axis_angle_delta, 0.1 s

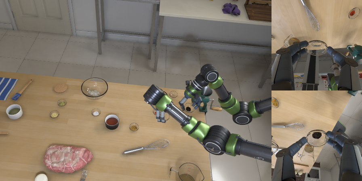R 603 -63 283, -5 6 -100, -74 -67 0, 51, tips 0 -34 145, 12 34 147, -12 35 147. L 710 51 281, -26 -3 -97, 9 -100 0, 51, tips 0 35 145, 12 -31 147, -12 -34 147. Base. Camera 545 925 1412, 24 -63 -74, -91 -41 5

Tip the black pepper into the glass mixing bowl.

right position: 4.3 -2.9 5.1; rotation: 0.05 0.84 -0.54 0.9; gripper: 3.7; thumb: 0.0 0.9 -0.1; index: 0.0 -0.8 -0.1; middle: 0.0 -0.8 -0.1
left position: 0.0 0.0 0.0; gripper: 3.6; thumb: 0.0 -0.8 -0.1; index: 0.0 0.6 -0.1; middle: 0.0 0.9 -0.1
base: 0.0 0.0 0.0
